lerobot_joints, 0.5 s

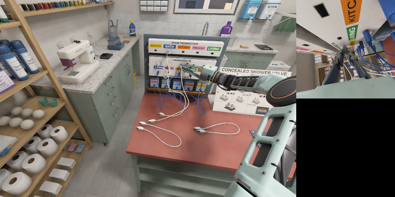R joints 37 57 34 73 76 62 -35, 758 49 287, 53 85 0, 0 0 -100, 16. Torso joints 370. Base. Camera 2 149 636, 76 13 -64, 17 -99 0
{"j1.pos": 37.0, "j2.pos": 56.6, "j3.pos": 33.7, "j4.pos": 73.2, "j5.pos": 75.5, "j6.pos": 61.9, "j7.pos": -35.0, "grip.pos": 12, "t1.pos": 369.9, "forward.pos": 0.0, "left.pos": 0.0, "turn_left.pos": 0.0}

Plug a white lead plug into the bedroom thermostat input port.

{"j1.pos": 34.9, "j2.pos": 58.9, "j3.pos": 33.1, "j4.pos": 68.5, "j5.pos": 74.8, "j6.pos": 61.6, "j7.pos": -32.8, "grip.pos": 0, "t1.pos": 369.9, "forward.pos": -0.3, "left.pos": 0.0, "turn_left.pos": 0.0}
